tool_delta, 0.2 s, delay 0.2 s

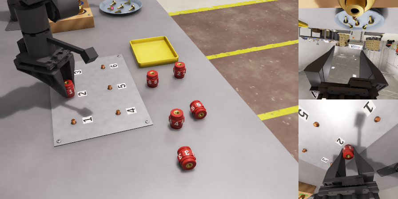R -194 411 555, 1 100 0, -36 0 -93, 27. L -162 328 1043, 89 46 4, -1 -7 100, 75. Camera 435, -1 63 78, 100 2 0

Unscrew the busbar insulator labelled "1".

R500501500500500500513 L500500500
